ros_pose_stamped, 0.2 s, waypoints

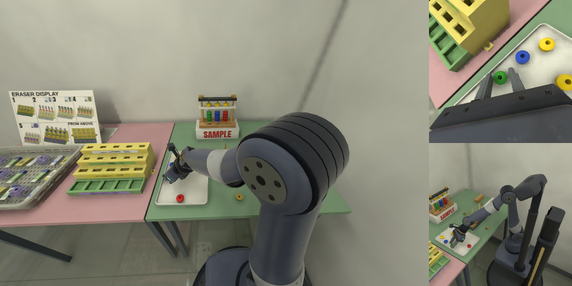R 422 336 23, 32 56 -77, 87 -50 0, 37. Base. Camera 25 151 539, 76 -3 -65, -3 -100 0
pose: {position: {x: 0.4222, y: 0.3362, z: 0.0229}, orientation: {x: -0.814, y: -0.470, z: -0.295, w: 0.171}}
gripper: {position: 0.0371}
base: {forward: 0.0000, left: 0.0000, turn_left: 0.000}

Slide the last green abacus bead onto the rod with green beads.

pose: {position: {x: 0.4211, y: 0.3364, z: 0.0228}, orientation: {x: -0.814, y: -0.470, z: -0.294, w: 0.172}}
gripper: {position: 0.0246}
base: {forward: 0.0001, left: -0.0001, turn_left: 0.000}
